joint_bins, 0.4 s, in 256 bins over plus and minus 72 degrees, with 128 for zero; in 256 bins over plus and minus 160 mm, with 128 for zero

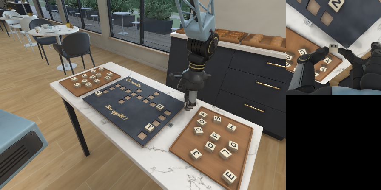R joints 42 46 8 97 -10 37 -43, 625 -418 65, 0 -1 -100, 97 26 0, 26, tips 0 -25 176, 30 116 164, 0 24 179, -30 116 164. Torso joints 547. Camera 58 -404 485, 76 29 -58, 36 -93 1

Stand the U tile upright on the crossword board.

129 127 135 129 120 130 109 19 128 128 128 128 128 128 128 128 128 128 128 128 128
